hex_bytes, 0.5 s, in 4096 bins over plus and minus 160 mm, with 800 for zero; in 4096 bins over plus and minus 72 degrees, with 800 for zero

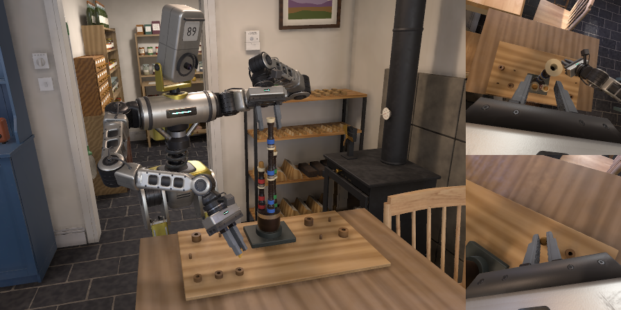R 0 568 879, 48 79 -38, -63 0 -78, 14. L 104 264 1075, 9 85 -52, -98 -1 -20, 45. Base. Camera 658, -1 31 95, 100 4 0

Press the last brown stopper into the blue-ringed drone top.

AA85AE34E84E7FF791FEE6283F355B8C47E06C3967800800800
